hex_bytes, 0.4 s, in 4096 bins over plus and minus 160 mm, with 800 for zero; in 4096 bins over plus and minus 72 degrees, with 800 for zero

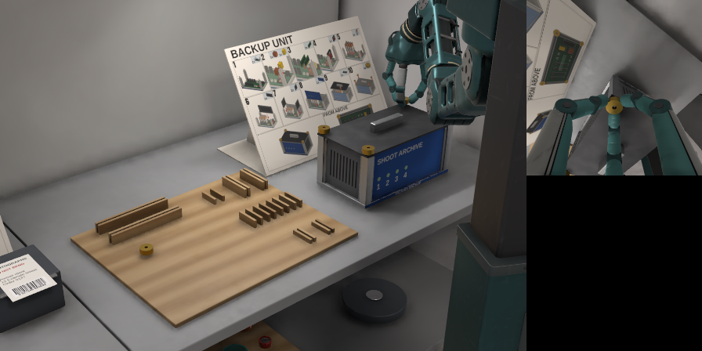R 322 674 1676, 0 100 -1, 64 -1 -77, 20, tips 0 -19 151, 16 9 151, -15 9 151. Base. Camera 816, 0 46 89, 100 1 0

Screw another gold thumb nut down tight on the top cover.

8038028038107F2A10DA58007A781D88484283677F840834800800800
